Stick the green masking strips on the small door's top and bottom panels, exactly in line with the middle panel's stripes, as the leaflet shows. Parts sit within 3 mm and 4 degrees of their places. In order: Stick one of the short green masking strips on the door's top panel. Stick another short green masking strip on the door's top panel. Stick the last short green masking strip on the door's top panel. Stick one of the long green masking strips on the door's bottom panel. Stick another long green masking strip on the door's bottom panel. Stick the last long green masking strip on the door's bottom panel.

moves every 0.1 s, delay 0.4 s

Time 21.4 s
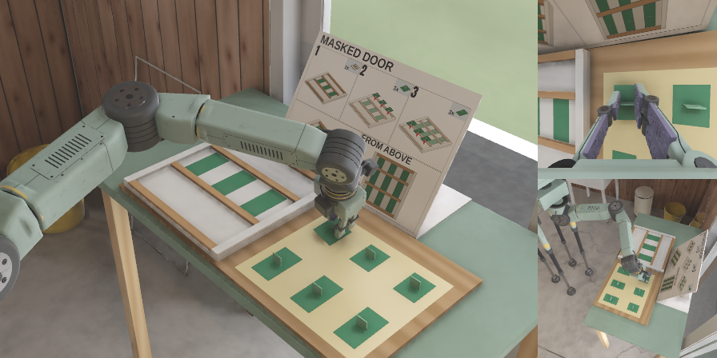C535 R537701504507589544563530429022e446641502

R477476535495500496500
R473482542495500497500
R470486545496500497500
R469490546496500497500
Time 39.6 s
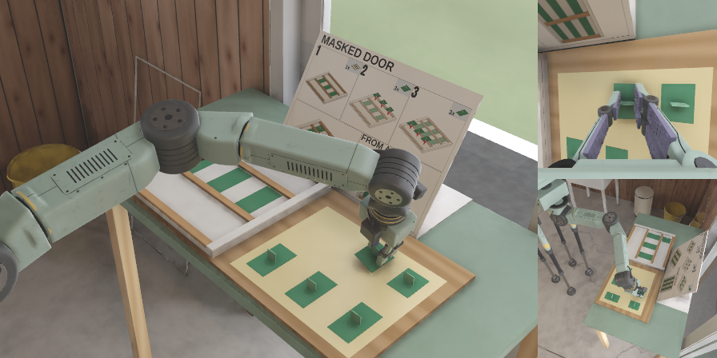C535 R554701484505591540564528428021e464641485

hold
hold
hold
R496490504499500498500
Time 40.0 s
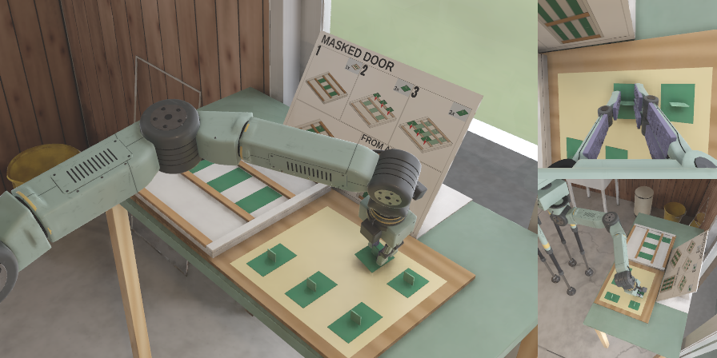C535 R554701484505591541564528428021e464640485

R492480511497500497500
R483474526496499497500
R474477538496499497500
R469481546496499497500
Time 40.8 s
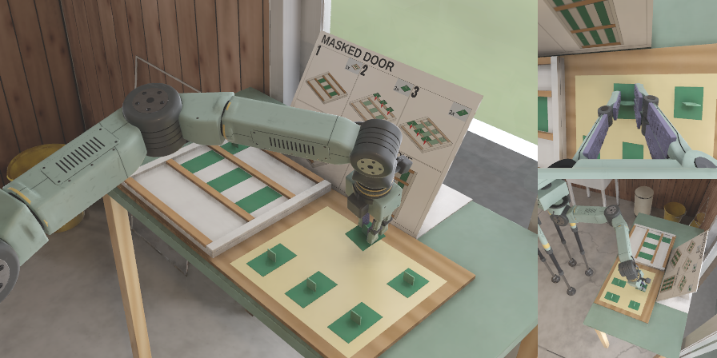C535 R548692493509593537565522428021e455636493

R468496548496499497500
R467499549496499497500
R466500550497500497500
R466501550497500497500
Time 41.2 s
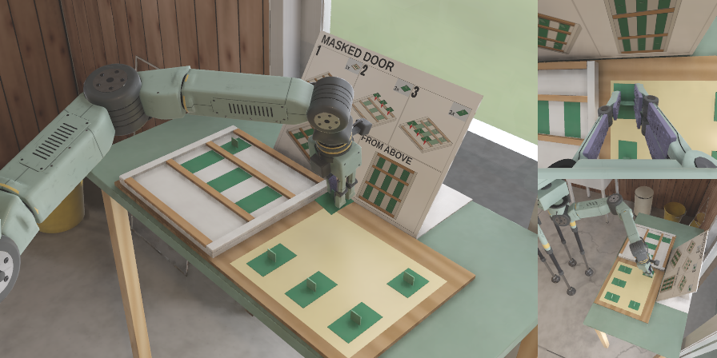C535 R536688510512594532566517427021e437633505

R467503549496500497500e467513511
R468506548496499497500e470515509
R467510548497499497500
R472512541
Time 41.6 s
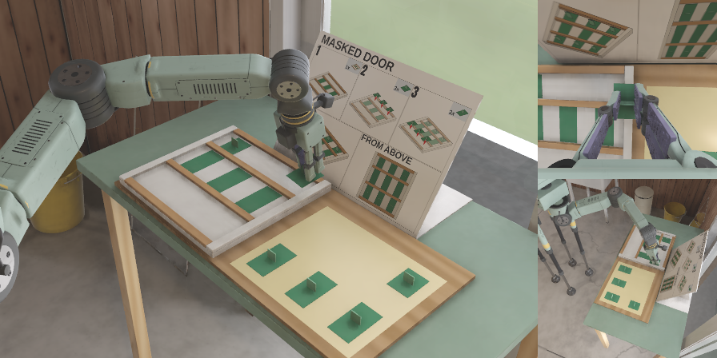C535 R523686530517595528567510427021e420635512

R478513532
R486514521
R492512512
R497508504
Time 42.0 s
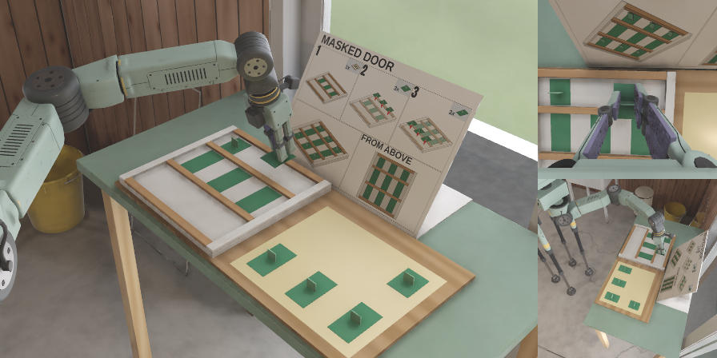C535 R507689553521595522568502427021e408641516

R499504502
R500502500
hold
hold
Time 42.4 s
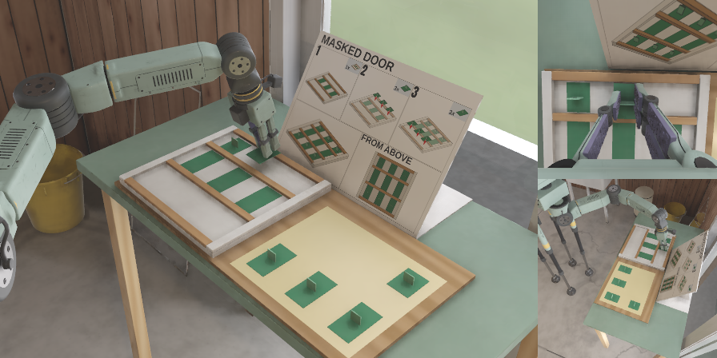C535 R501693562522595522568501427021e403644517

hold
hold
hold
hold
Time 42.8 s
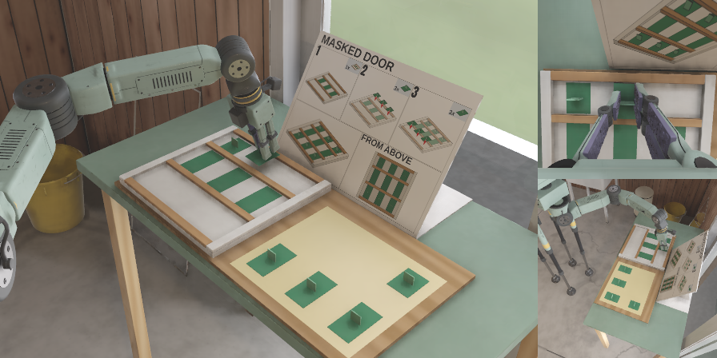C535 R501695563522595522568502427021e403645517

R499500501
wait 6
R500507501
R500514501499501499500
R500514501
R500508501500500500510
R500504500
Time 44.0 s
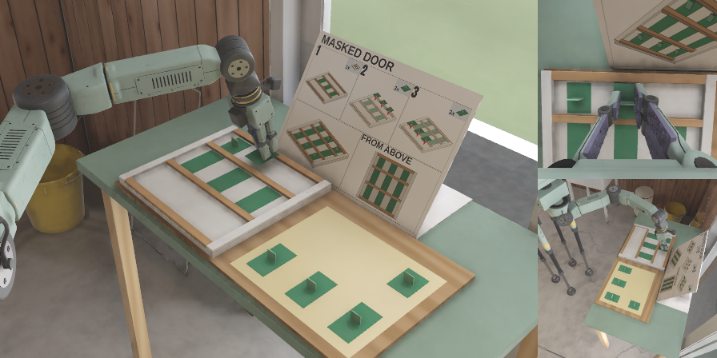C535 R500695563522595522568502427021e403645517

R500503499500500500500
R500503500
R500503500
R500503500500500500491
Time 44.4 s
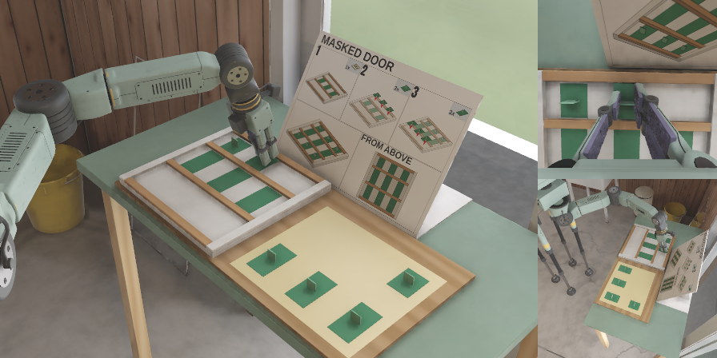C535 R500700563522595521568501426021e402647517

R500503500
hold
R499504501
R499503500500500501490
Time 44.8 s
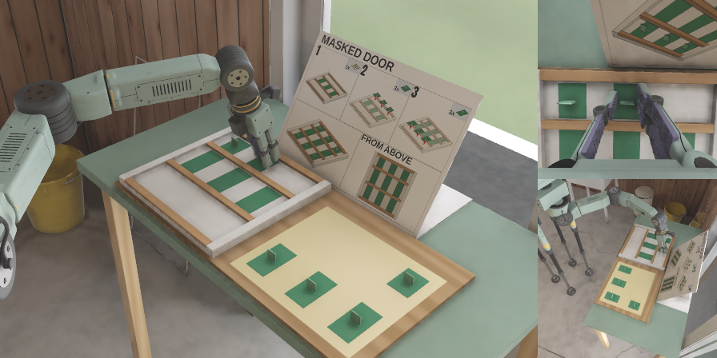C535 R500701563522595521568501426031e402648517

R500503500500500501490
hold
hold
hold
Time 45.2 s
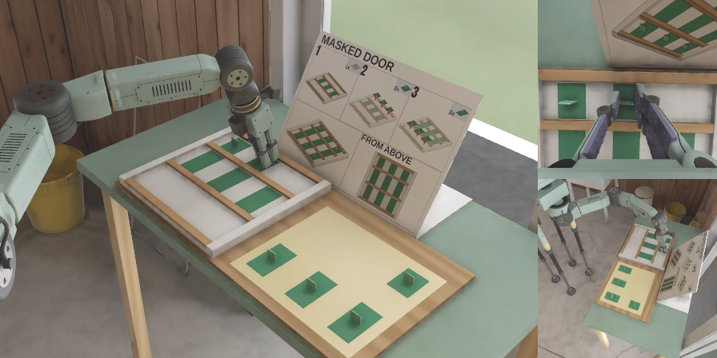C535 R500701563523595521568500426023e402648517

R500503500500500500504
hold
hold
hold
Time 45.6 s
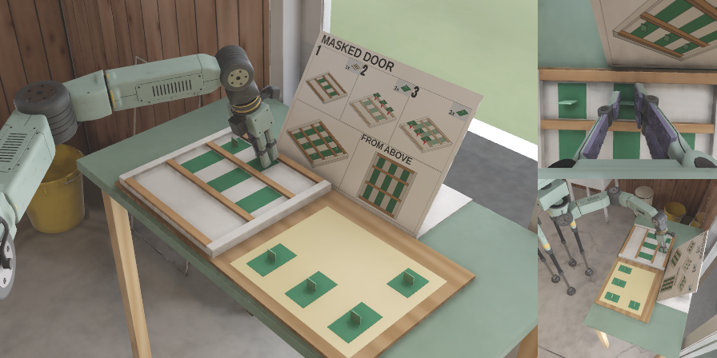C535 R500701563522595521568501426021e402648517

hold
R500500500
R500497499
hold
R500496499
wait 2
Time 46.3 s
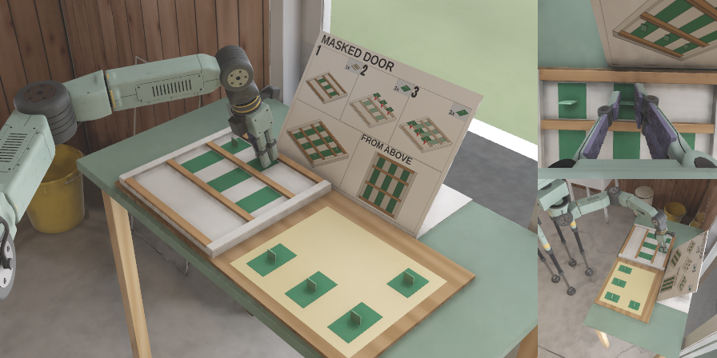C535 R500701563522595521568500426021e402648517

R500500500
hold
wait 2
R500500500
hold
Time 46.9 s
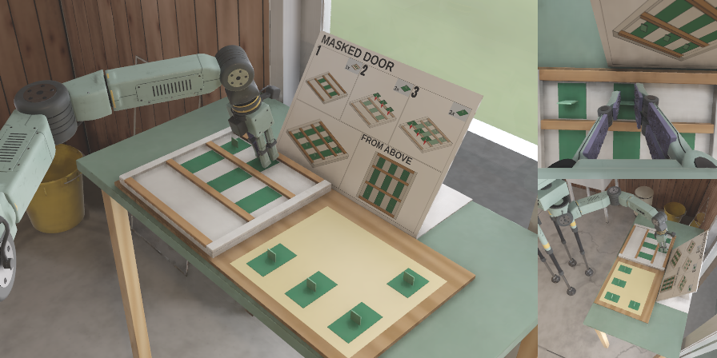C535 R500701563522595521568500426021e402648517

hold
hold
R500500500500500500512
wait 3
R500498499
R502489497
R505479491501500499500
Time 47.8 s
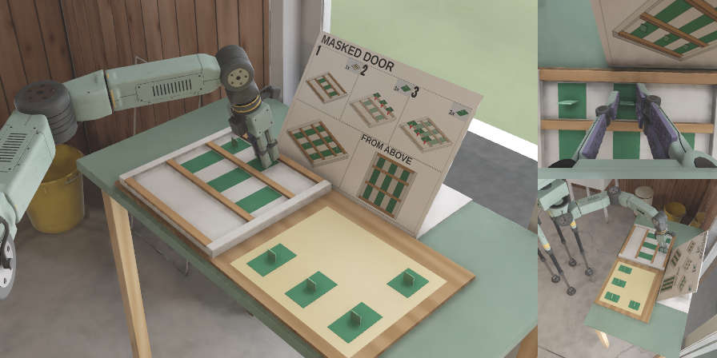C535 R500701563522595521568500426029e402648517

R513473479
R520474467
R526478458500501500500
R529484454500501499500
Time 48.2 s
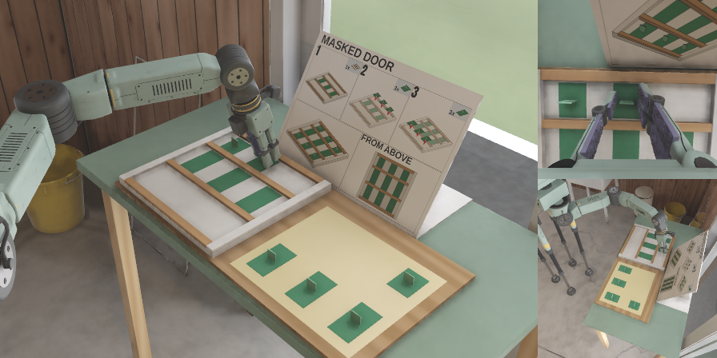C535 R500699563522595521568500426034e403647517

R531488451
R530492452501500499500
R531494450
R530496451
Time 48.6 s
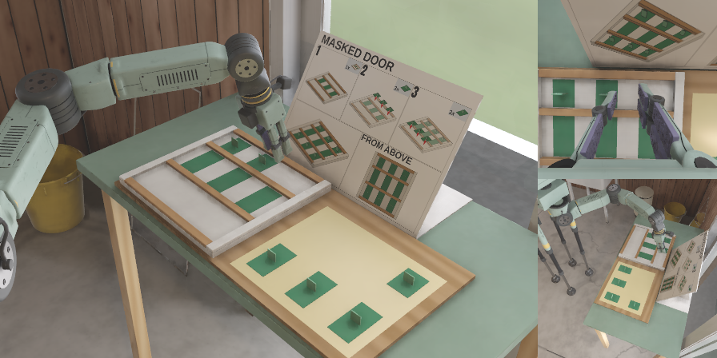C535 R508689551523595522567501426034e406641516

R531497450500501499500
R532498450
R531499451
R531501451500500499500
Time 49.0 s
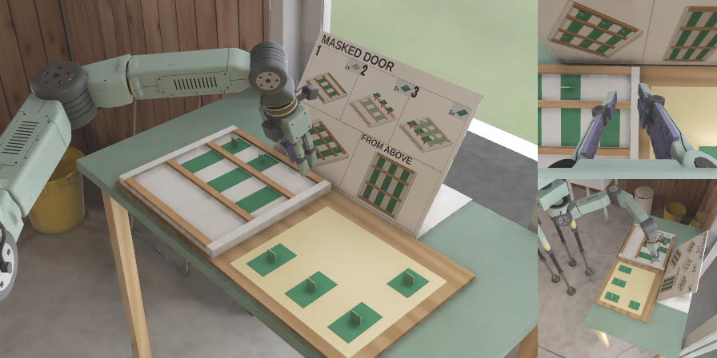C535 R519685534525594523567501426034e415637514

R532503451501500499500
R531504453501501499500
R532504452
R532506453
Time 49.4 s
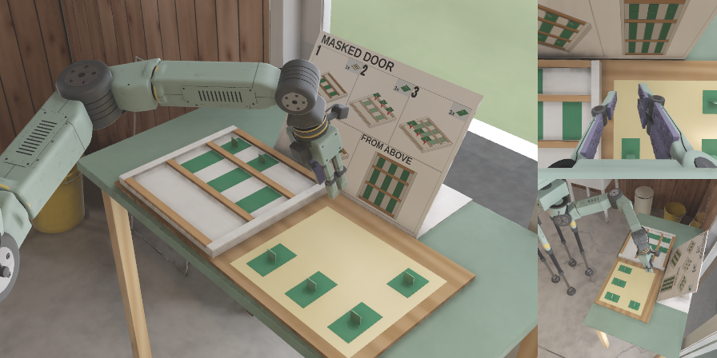C535 R531684513526594523567500425034e428634509

R533509452500500498500
R532512455501500498500
R528514462
R522514471
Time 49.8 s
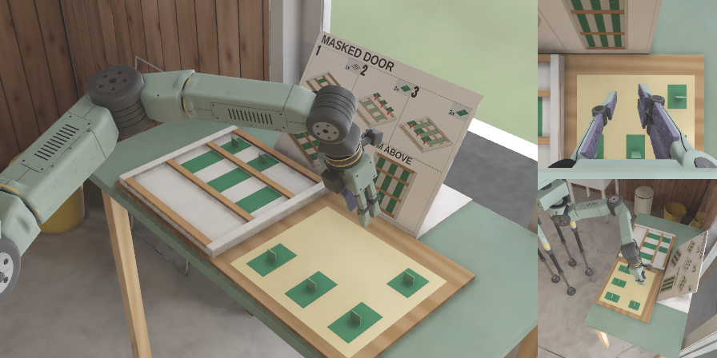C535 R544685494527593524566501425034e443634501

R516514483
R510512492
R505507498
R502504499
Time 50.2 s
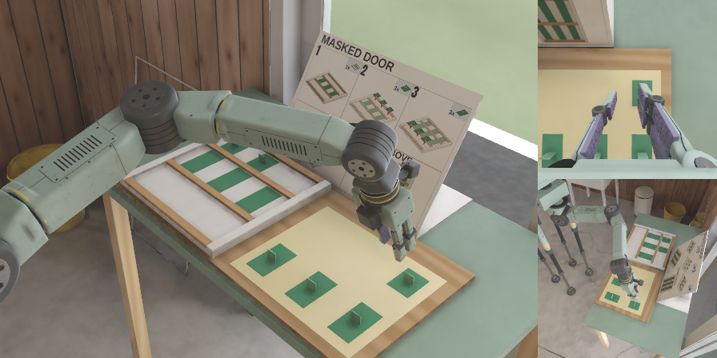C535 R558689475528593525566500425034e458636490

hold
hold
hold
hold
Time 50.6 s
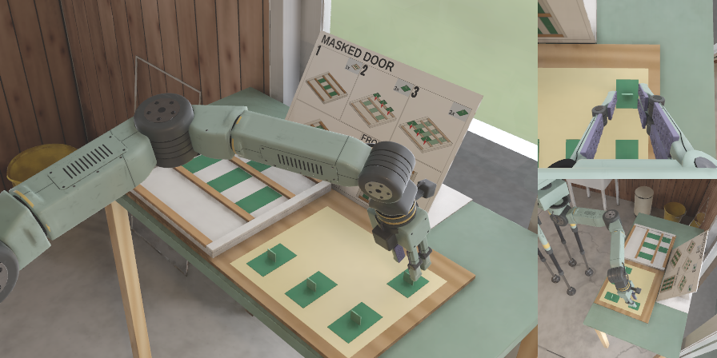C535 R564695468528593525566500425034e463639486

hold
R503513504
R506524507
R506524507
R504512503
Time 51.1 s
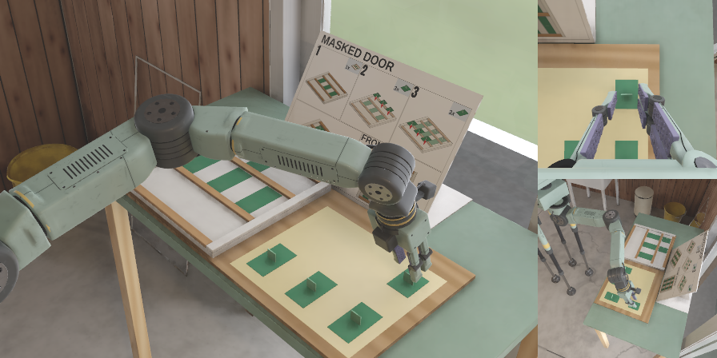C535 R564695468528593525566500425034e463639486

R501504501
hold
hold
R500500501500500500466
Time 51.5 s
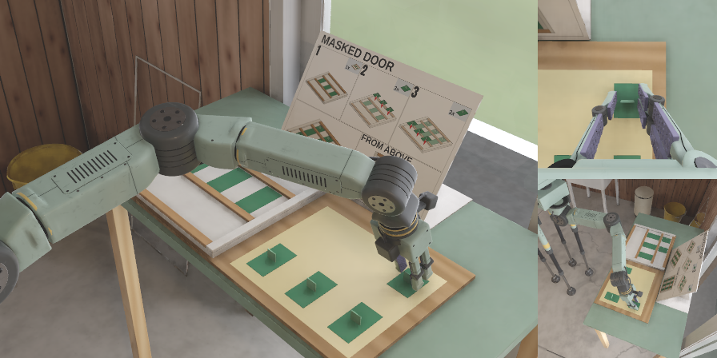C535 R566702470528593525566500425034e464643486

hold
hold
hold
hold
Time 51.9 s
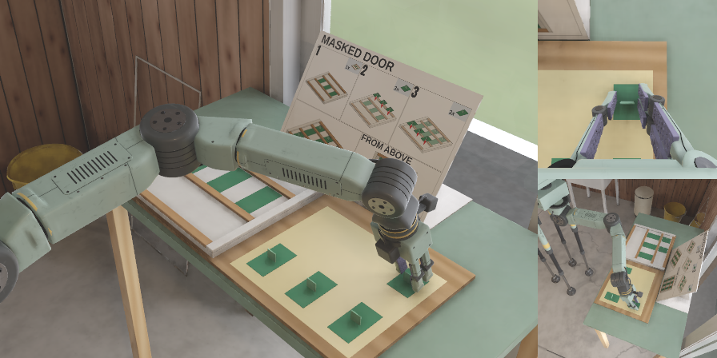C535 R566703470528593525566500425034e464643486

hold
hold
hold
R509496489509500508500
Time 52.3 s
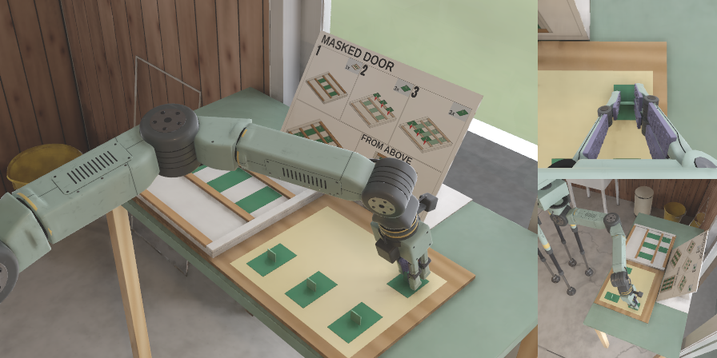C535 R566703471528593525566500425021e464643486

R519492478518500517500
R522489473518501515500
R513489481511501508500
R504490494
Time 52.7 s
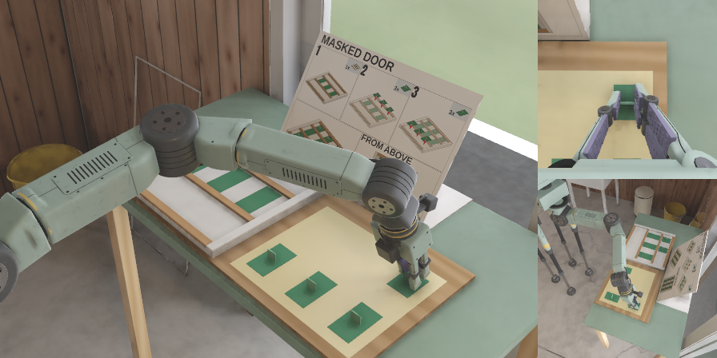C535 R566703471528593525566500425021e464643486

hold
hold
R500495499502500500500
R500495499
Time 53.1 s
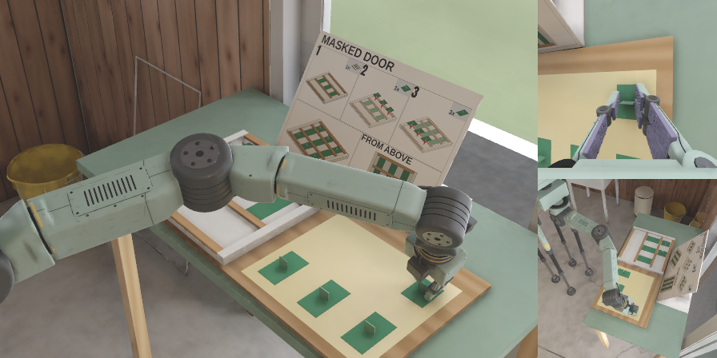C535 R572702464511590542563526427024e478643463

R499497500499500498500
R498500502494501494500
R495501505490501491500
R490500511489501490500
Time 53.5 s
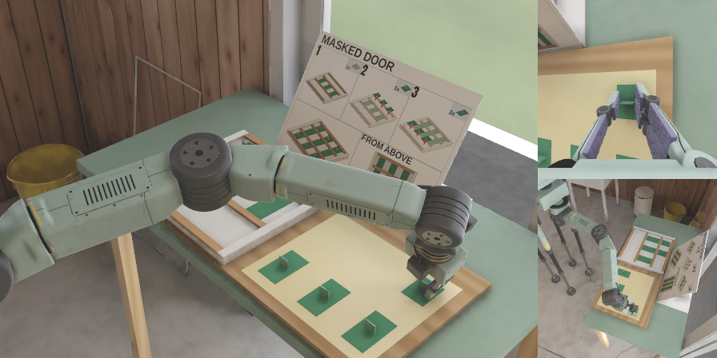C535 R572702464511590543564527428024e478643463

R485501517490500492500
R481502522493499495500
R482501522495499498500e477504529
R486501518
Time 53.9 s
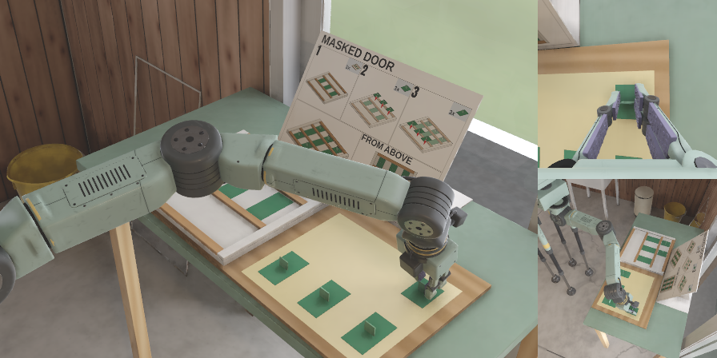C535 R572702464521592533564512425022e474642471

R491501513498500503512
R496502509495500507500
R498503506492499511500
R501504502491499512500
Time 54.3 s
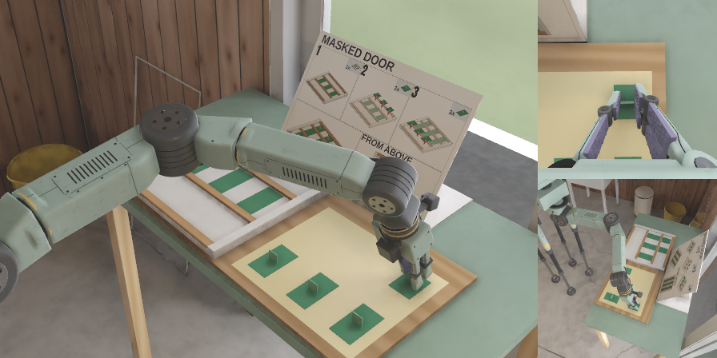C535 R567702470529593524565500424021e464643486

R501505499491500512500
R502504498491501512500
R501502497492501509500
R501502497496500505500
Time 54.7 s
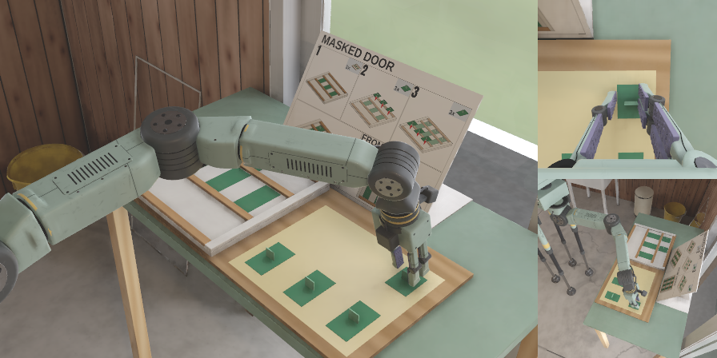C535 R565702473522596518565499424034e464644486

hold
R500500500
hold
R500500500
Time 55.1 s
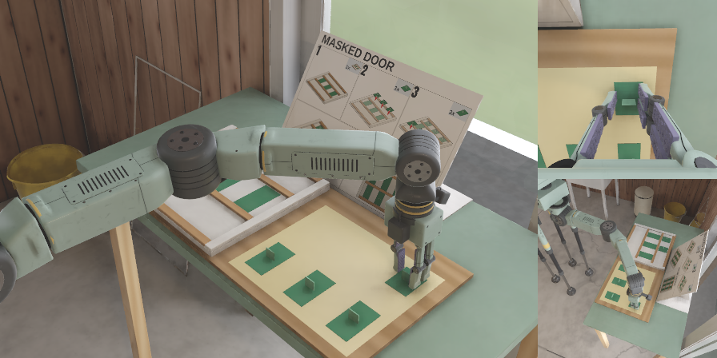C535 R565704472506600504565500424034e472647477

R500501498500498500500
R500502498
hold
hold
